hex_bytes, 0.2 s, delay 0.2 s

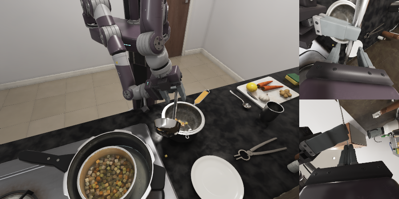R 107 392 467, 86 -40 -31, 46 88 14, 3. L 97 399 415, 42 90 -7, 87 -43 -24, 53. Camera 672, 0 70 71, 100 0 0

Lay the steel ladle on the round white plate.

800800800800800800FFF8037FC7FD80380A807898
